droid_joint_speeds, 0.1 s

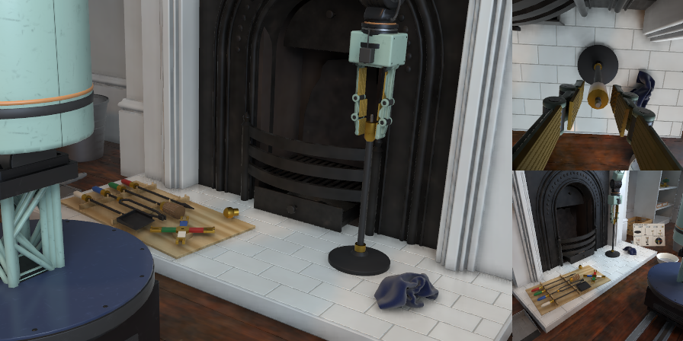R joints 21 73 84 0 23 164, 835 -305 433, 0 0 -100, -9 -100 0, 45. Torso joints 9. Base. Camera -619 -953 794, 79 54 -30, 58 -82 3

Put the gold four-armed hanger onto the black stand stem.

[0.00, -0.18, 0.08, -0.02, 0.14, -0.06, 0.74, 0.000, 0.000, 0.000, 0.00]
